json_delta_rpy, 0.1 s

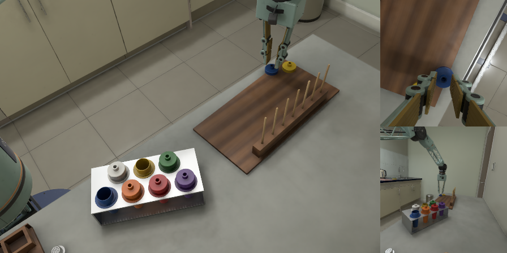R 944 -429 866, 0 0 -100, -17 99 0, 29. Base. Camera 174 -884 1633, 39 48 -79, 70 -71 -9

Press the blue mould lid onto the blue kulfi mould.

{"arm": {"position": {"x": 0.0, "y": 0.0, "z": -5.6}}}
